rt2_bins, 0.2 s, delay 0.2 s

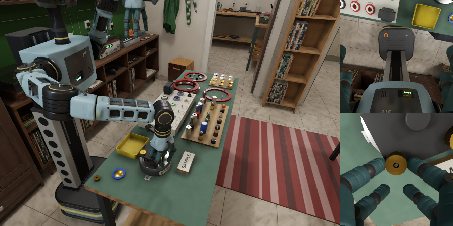R 587 -289 102, 0 0 -100, 55 84 0, 22, tips 19 -19 131, 19 19 131, -19 16 131, -19 -16 131. L 412 0 510, 0 0 -100, 0 -100 0, 112, tips 19 66 131, 19 -66 131, -19 -66 131, -19 66 131. Base. Camera 702 -811 680, -14 82 -56, 98 19 3

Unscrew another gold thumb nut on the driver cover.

0 128 128 128 128 128 128 249 128 133 126 128 122 125 128 122 125 128 134 125 128 128 128 128 128 128 0 128 128 128 128 128 128 128 128 128 128 128 128 128 128 128
